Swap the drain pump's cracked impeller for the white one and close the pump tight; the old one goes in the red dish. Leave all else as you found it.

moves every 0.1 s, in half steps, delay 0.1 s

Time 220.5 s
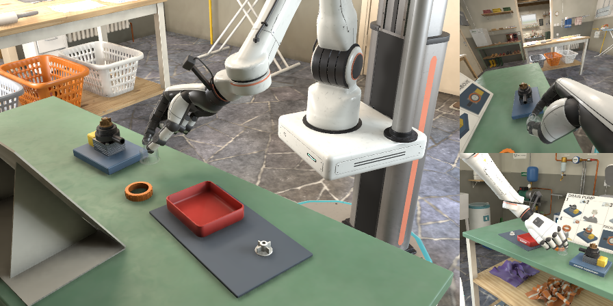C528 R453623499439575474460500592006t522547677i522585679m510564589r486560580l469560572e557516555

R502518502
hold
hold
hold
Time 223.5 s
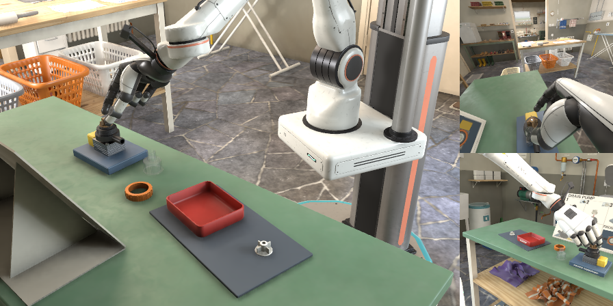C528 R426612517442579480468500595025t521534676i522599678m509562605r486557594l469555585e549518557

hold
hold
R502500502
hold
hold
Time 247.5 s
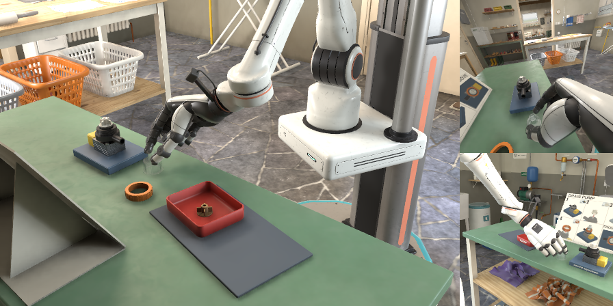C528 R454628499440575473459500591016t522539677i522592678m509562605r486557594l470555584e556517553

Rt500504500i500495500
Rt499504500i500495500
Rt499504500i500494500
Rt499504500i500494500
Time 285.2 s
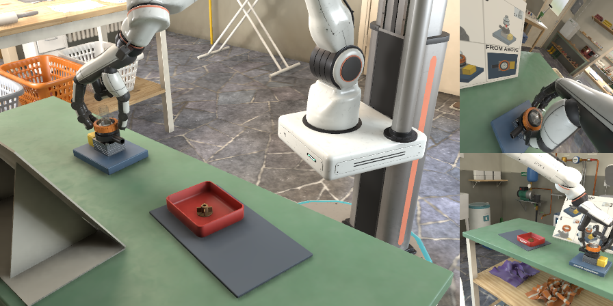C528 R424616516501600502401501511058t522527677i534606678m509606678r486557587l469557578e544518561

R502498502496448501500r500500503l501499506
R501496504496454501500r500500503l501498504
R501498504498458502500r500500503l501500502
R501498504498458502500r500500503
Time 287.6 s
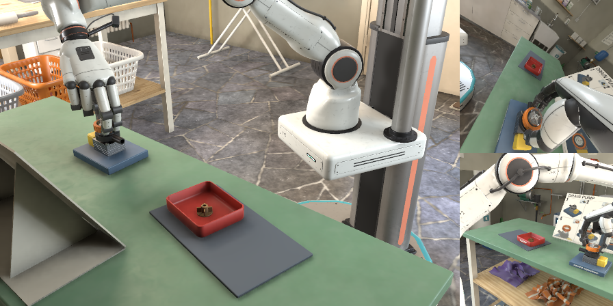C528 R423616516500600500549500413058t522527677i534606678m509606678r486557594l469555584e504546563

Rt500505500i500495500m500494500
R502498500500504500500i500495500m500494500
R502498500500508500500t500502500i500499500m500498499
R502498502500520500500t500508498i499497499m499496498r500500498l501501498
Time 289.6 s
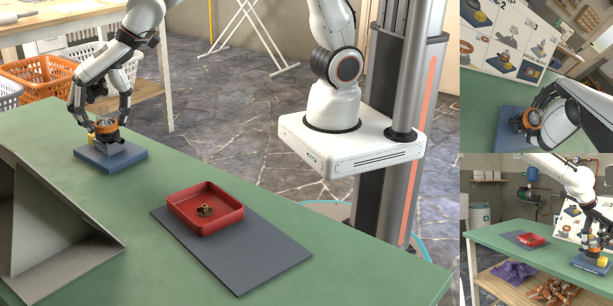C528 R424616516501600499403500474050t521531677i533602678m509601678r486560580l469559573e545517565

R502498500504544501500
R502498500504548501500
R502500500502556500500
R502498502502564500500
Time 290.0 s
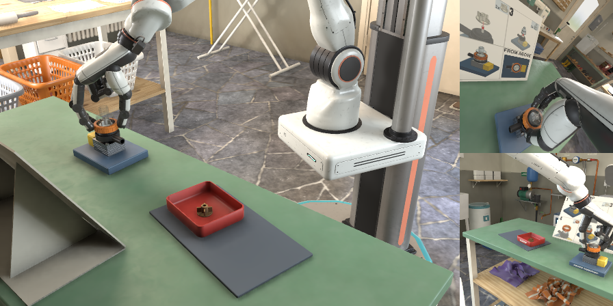C528 R424616516500600499400500505050t521531677i533602678m509602678r486561580l469559573e546518563

R500498502502572500500
R500498502504580501500
R500498502504584499500
R500498500502586498500
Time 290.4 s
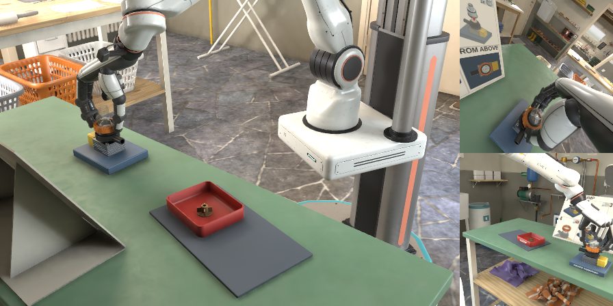C528 R424616516499600499424500565050t521530677i533602678m509601678r486561580l469559573e537523553

R500498502502586498500
R500498502502576498500
R502498502502558498500
R502498502500536498500
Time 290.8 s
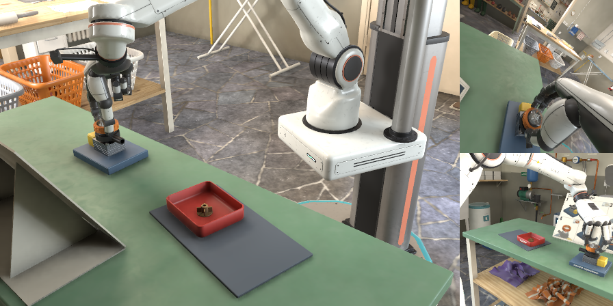C528 R424616516499600500470500595050t521530677i533602678m509601678r486561580l469559573e524534543

R502498502500514498500
hold
R502498502500500498500
hold
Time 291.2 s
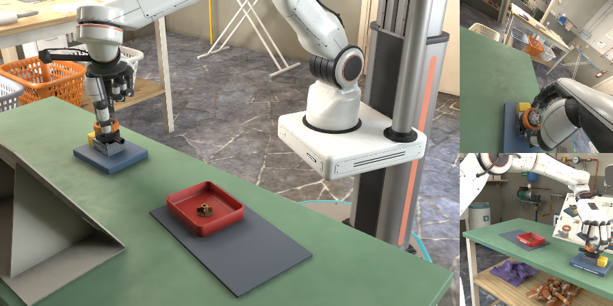C528 R424616516500600500476500597050t521530677i533602678m509601678r486561580l469559573e522536542

Rt502515497m500494498
Rt501507499i500497499m500497499
R502498502500498500500t500499500i500501500m500501500
R502498502500494500500i500501500
R502498502500488500500t500499500i500502500m500502500
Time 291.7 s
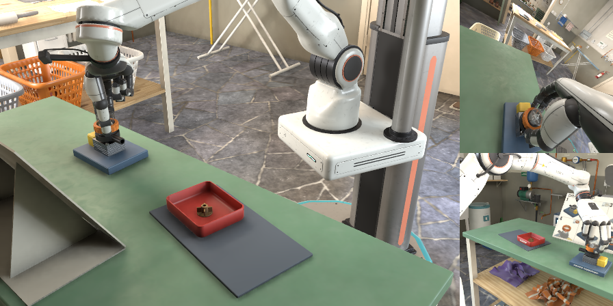C528 R424616516500600500474500596053t522529677i534603678m509602678r486561580l469559573e523535542

R500498502500464500500t500498500i500502500m500502500
R500498502500436500500t499497500i500503500m500503500
R504496503500418502500
R504496503500414502500
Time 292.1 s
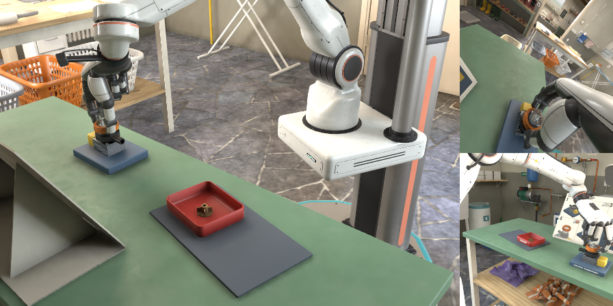C528 R423616516501600501436500577058t521526677i534606678m509605678r486561580l469559573e532527549

R502496502498412502500r500500504l500500503
R502496502498414502500t500501500r500499506l500499505
R504496503498420502500r500495507l502496506
R504496503498426502500r500497508l501497507
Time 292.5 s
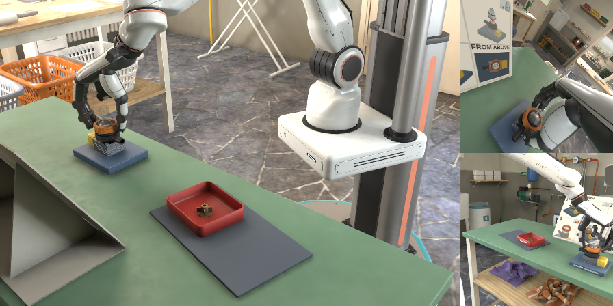C528 R424616516501600502403501523059t521526677i534606678m509606678r486559585l469557577e543519559

R502496502496438501500r500500505l500500504
R502496502496448501500r500501505l500501504
R499496504496454501500r500500503l500500503
R499498504496458501500l501499502
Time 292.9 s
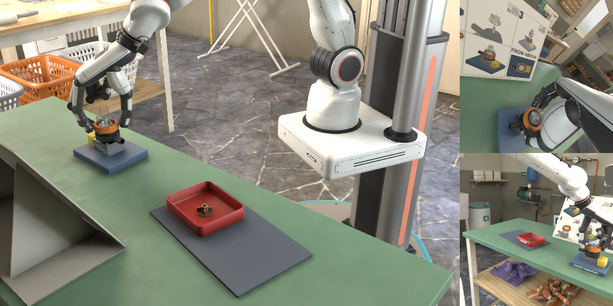C528 R424616516501600501402501481058t521526677i534606678m509606678r486558592l469556583e545518564

R500498502498460502500r500499501
R502496502498460502500r500499501l501499501
R500496502498458500500
R500498502496458499500
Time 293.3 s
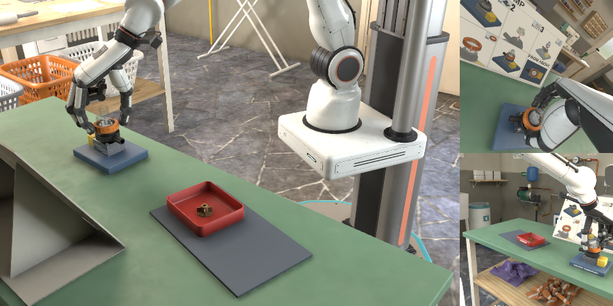C528 R424616516500600502412501452058t521526677i534606678m509606678r486557594l470555585e544518566

R500500502496454499500
R500496502498450500500
R500496500498448500500
R502498500496442499500
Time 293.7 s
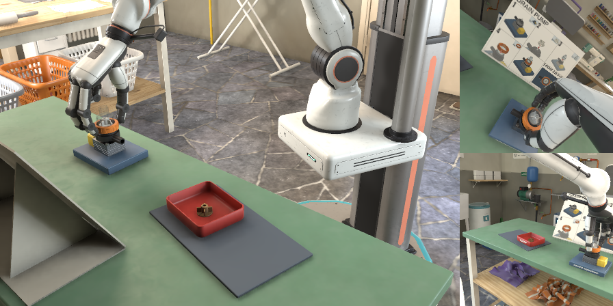C528 R424616516499600501436501423058t521526677i534606678m509606678r486557594l470555585e537520567

R502500502496434497500
R500498502498426498500
R500498502498420498500
R500498500498416498500
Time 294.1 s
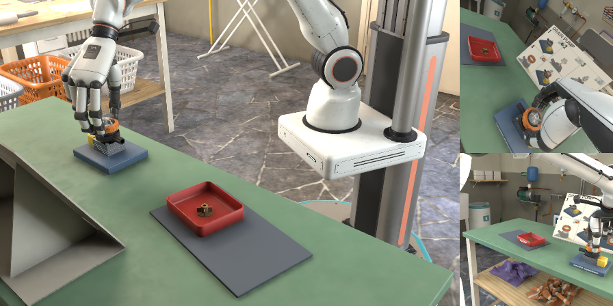C528 R424616516498600500486500401058t521526677i534606678m509606678r486557594l470555585e523528567

R500500502499416496500
R500500502501424496500
R500500500501438496500
R502500498501458496500
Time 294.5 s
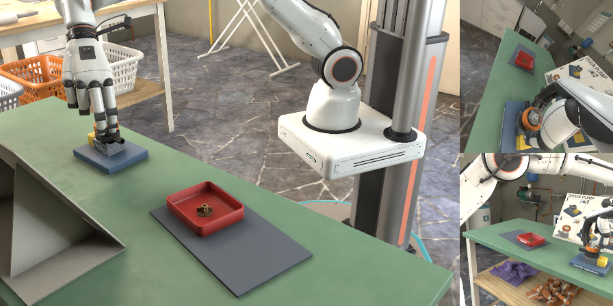C528 R423616516498600500537500407058t521526677i534606678m509606678r486557594l470555585e510539565

R502500500501480496500
hold
hold
hold
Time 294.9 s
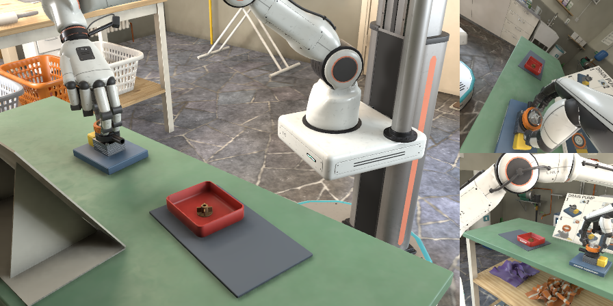C528 R423616516500600500549500413058t521526677i534606678m509606678r486557594l470555585e504546563

hold
Rt500502500i500498500m500498500
R502498500500502500500t500506500i500495500m500495500
R502498500500506500500i500495500m500495500
R502498500500516500500t500501500i500495500m500495500
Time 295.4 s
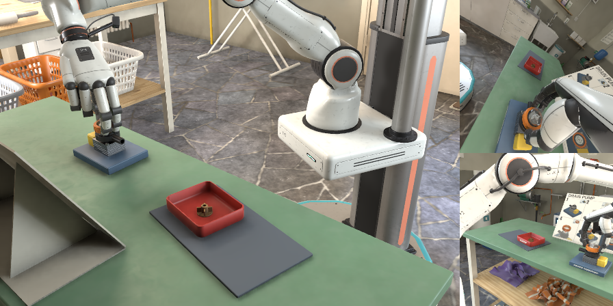C528 R423616516500600500547500412053t521529677i534603678m509603678r486557594l470555585e504545563

R502498502500540500500t500504499i500499500m500498499l500500499
R502498502500564500500t501511498i499496499m500496498r500501496l500501497
R504498503500576502500t502518497i499494499m500494498r500500496l501500496
R504498503499584504500t502518497m500493498r500500496l501501496
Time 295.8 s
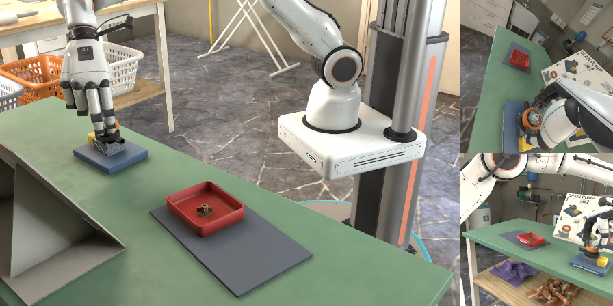C528 R423616516502600501507501400051t521530677i534602678m509602678r486557591l470556582e515534566

R504498503499584504500i499492499m500492498r500500496l501501496
R504498501499580504500r500500496l501501496
R504498501499578504500t503517497r500501496
R504498501499570504500r500501496l500501497
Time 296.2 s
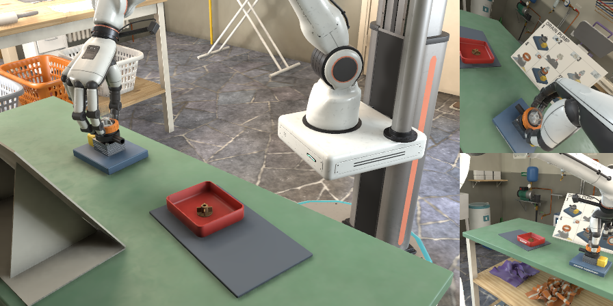C528 R423616516502600500454501411050t521530677i534602678m509602678r486557587l470557578e528525567

R502498500501560504500
R502498500502554502500i499492498r499501496l500501497
R504498501502548502500
R504498501502544502500r499501497l500501497
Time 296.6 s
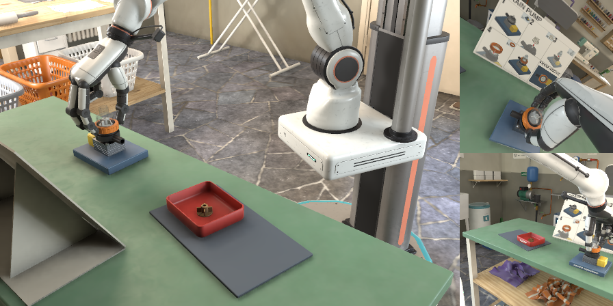C528 R423616516501600499418501443050t521530677i534602678m509602678r486558582l470558574e541519567

R502498500502542502500
R502498498502540502500r500502498l500501499
R502498498502538502500
R502498500502540500500
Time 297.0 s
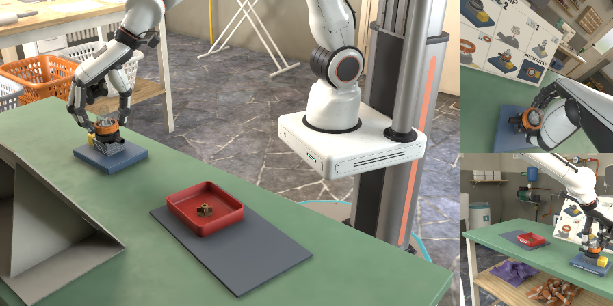C528 R424616516501600499404500471050t521530677i534602678m509602678r486560580l469559572e545517565

R502498500502544500500
R502498498504548501500
R502498498504554501500
R502498500502562500500
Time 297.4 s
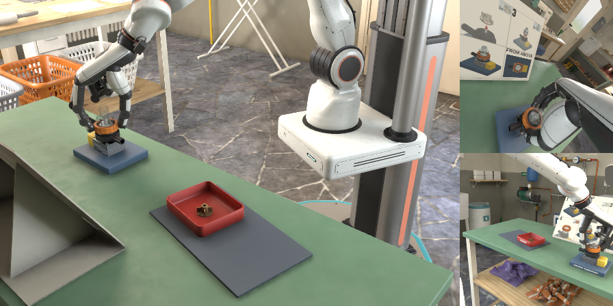C528 R424616516501600499400501507050t521530677i534602678m509602678r486560580l469559572e545518562

R500498500502570500500
R500498500504580501500
R500498500504588501500
R500498500502590500500
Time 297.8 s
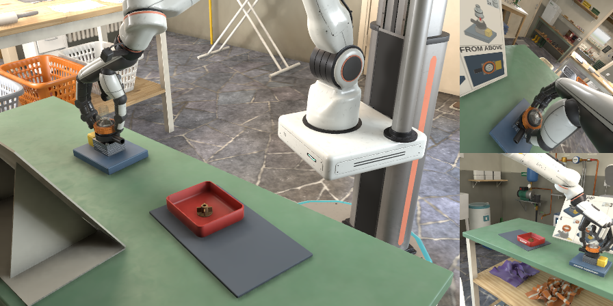C528 R424617516500600499417500555050t521530677i534602678m509602678r486560580l469559572e540521557

R500498500502588498500
R500498500502578498500
R500498502502560498500
R500498502502540498500
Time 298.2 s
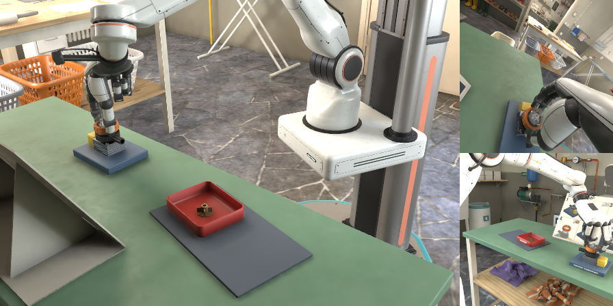C528 R424617516499600499468500595050t521530677i534602678m509602678r486560580l469559572e525533544

R500498502500518498500
R500498502500504498500
hold
hold
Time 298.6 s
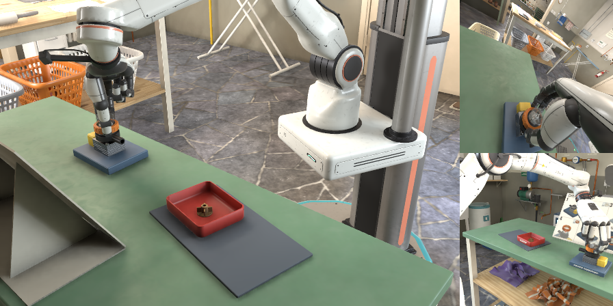C528 R424617516500600500476500597050t521530677i534602678m509602678r486560580l469559572e522536542

Rt502509498i499496499m500496499
R500498502500498500500t499500500i500499500m500499500
R500498502500492500500t500499500i500501500m500501500
R502498502500482500500t500499500i500502500m500502500
R502498502500456500500t501499500i500503500m500503500
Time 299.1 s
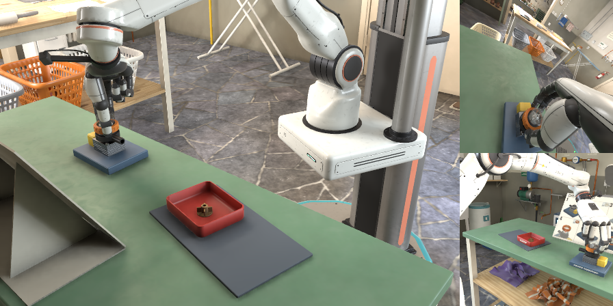C528 R424617516500600500471500596054t520528677i534603678m509603678r486560580l469559572e524534543

R502498502500430500500t500498500i500503500m500503500
R502496502500416502500t500498500i500501500
R504496503498410502500
R504496503498412502500
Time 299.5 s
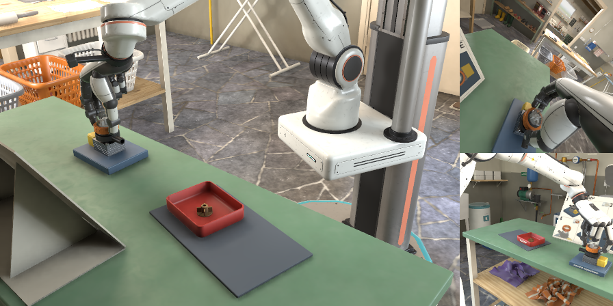C528 R423617516501600501426500568058t521526677i534606678m509606678r486560580l469559572e536523553

R504496503498418502500r500500504l501498505
R504496503498424502500t500501500r500498505l500498504
R502498502496430501500r500498510l501497508
R502496502496442501500l500499505
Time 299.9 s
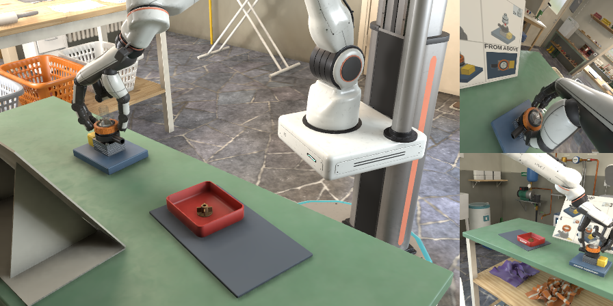C528 R424617516501600502401501513058t521526677i534606678m509606678r486559584l469557576e544518562

R501496504498450502500i500501500r500499506l500500504
R501496504498454502500r500500503l500500502
R501498504496458501500r500500503l501500502
R500498502496460501500l501500502
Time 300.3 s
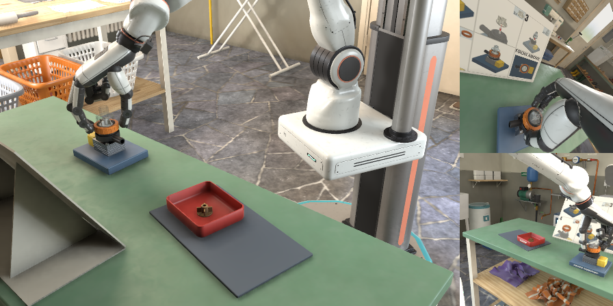C528 R424617516501600502402501479058t521527677i534606678m509606678r486557591l469556582e545518564

R500498502498460500500l501500502
R500498502498458500500l500499502
R502498502496456499500
R502498502496454499500
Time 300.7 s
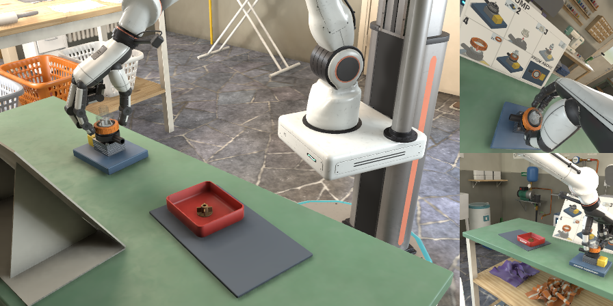C528 R424617516500600502414501449058t521527677i534606678m509606678r486558593l470556584e543518566

R500496502498452500500
R500498500498446500500
R502498500496438497500
R502500502496430497500
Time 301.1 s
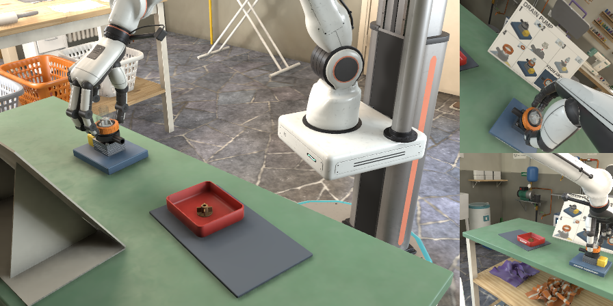C528 R424616516499600501444501417058t521527677i534606678m509606678r486558593l469555585e533522567

R500500500498424498500
R500500500498416498500
R500498502499416496500
R502498502499418496500
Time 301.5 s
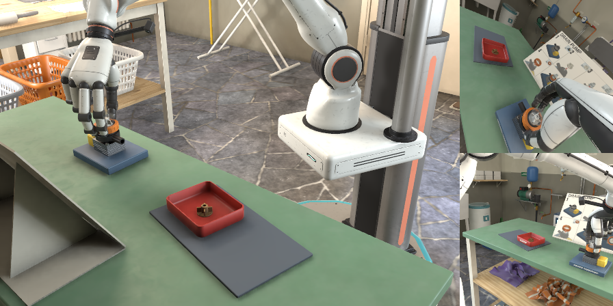C528 R423616516498600500499500400058t521527677i534606678m509606678r486558593l469555585e517532566

R502500500501428496500
R502502500501444496500
R502500500501464496500
R502500500501486496500
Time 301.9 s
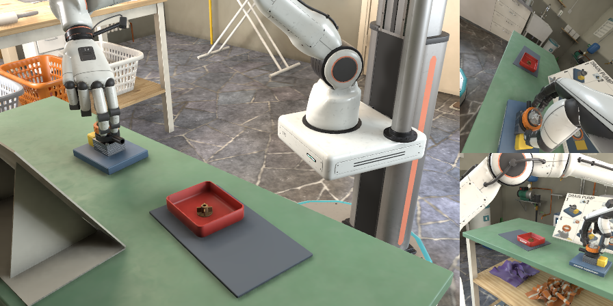C528 R423616516498600500544501410058t521527677i534606678m509606678r486558593l469555585e507543563

hold
hold
R502498500
hold
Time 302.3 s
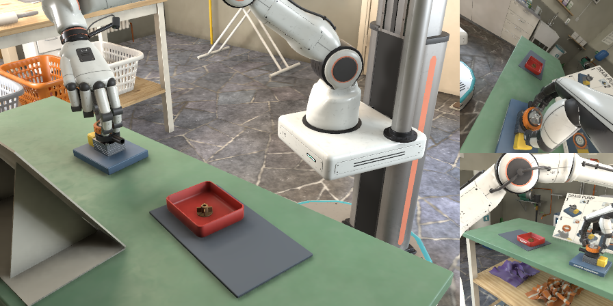C528 R423617516500600500549500413058t521527677i534606678m509606678r486558593l469555585e504546563

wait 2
R502496498
hold
R502498500
hold
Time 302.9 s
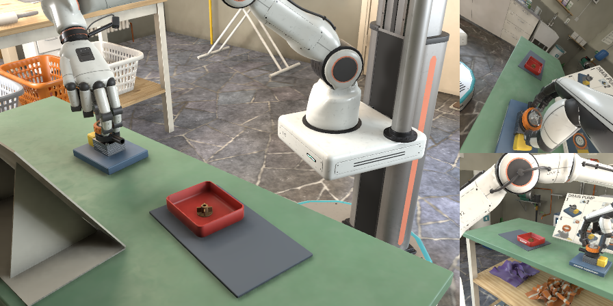C528 R423616516500600500549500413058t521527677i534606678m509606678r486558593l469555585e504546562

Rt500504500i500497500m500496500
Rt500506500i500491500m500495500
R502498500500502500500i500490500m500495500
R502498500500508500500t500500499i500501500m500495500
R502498502500518500500t501508498i499498499m500497499l501500499
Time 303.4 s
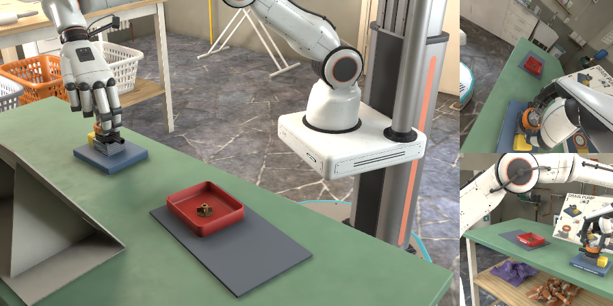C528 R424616516500600500548500412052t521529677i534601678m509602678r486558593l469555585e504546562

R502498502500544500500t502519496i499494498m500493497r500500496l501501497
R502498502500566500500t503529494i498487497m499489496l501501496
R504496503500580502500t503529493i498487497m499488496r500500496l501501496
R504496501499584504500r500500496l501501496
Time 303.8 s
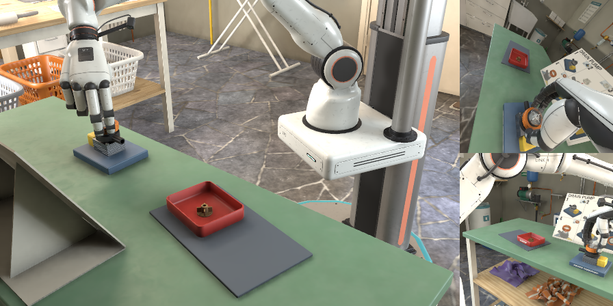C528 R423617516502600501504501400049t521531676i534602678m508601677r486558589l470556581e516533566

R504496501499582504500i499487497r500500496
R504496501499582504500r500501496l500501497
R504496501499576504500t503527494r499501496l500501497
R504496501499566504500
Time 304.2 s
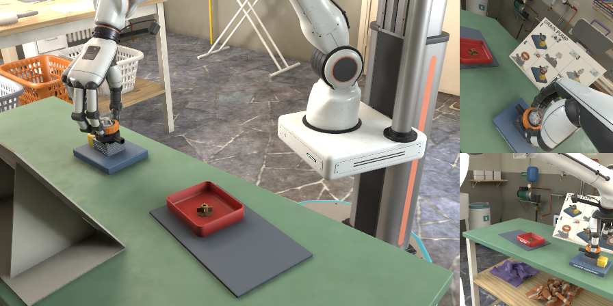C528 R424617516502600500447501415048t521531676i534602677m508601677r486558585l470558577e533522567

R502496498501560504500r499501496l500501497
R502498498501554504500
R502496500502548502500r500501497l500501497
R502496500502544502500r500502498
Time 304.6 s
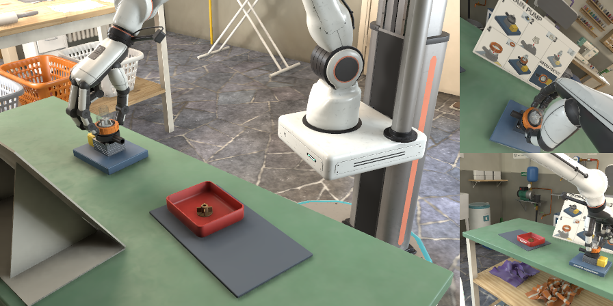C528 R424617516501600499420501441048t521531676i534601677m508601677r486559581l469559574e540519567

R502498500502542502500
R502496500502540502500
R502496498502540502500
R502498498502540502500
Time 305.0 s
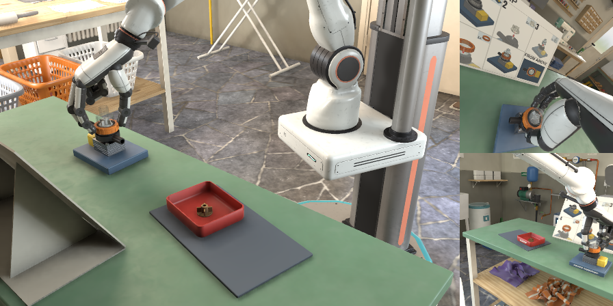C528 R424617516501600499405501469048t521531676i534601677m508601677r486560580l469559572e545518566

R502498500502542500500
R502496500502546500500
R502498500502554500500
R502496500502562500500
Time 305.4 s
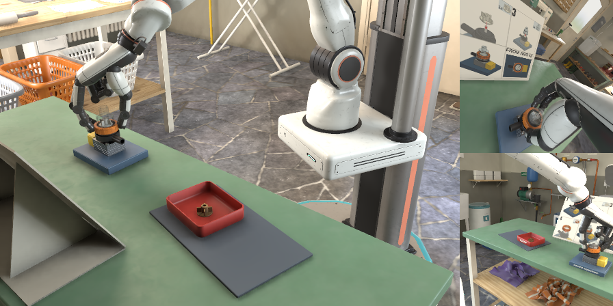C528 R424617516501600499400501508048t521532676i534602677m508601677r486560580l469559572e545518562

R500496500504560501500
R500496500504554501500
R500496500502548500500
R502496502502540500500
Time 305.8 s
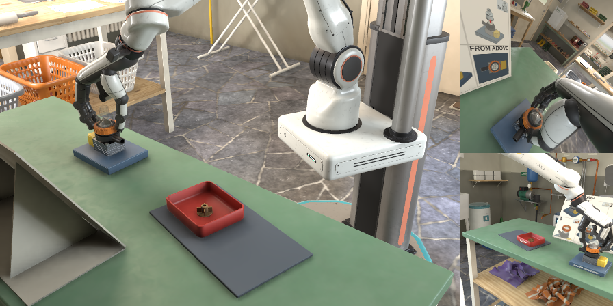C528 R424617516500600499410500544048t518532676i535601677m509602678r486560580l469559572e542520558

R502496502502536500500t508527494i497487498m500487496
R501496504502534498500
R501496504502530498500t511527494m499486496
R502498502500500500500
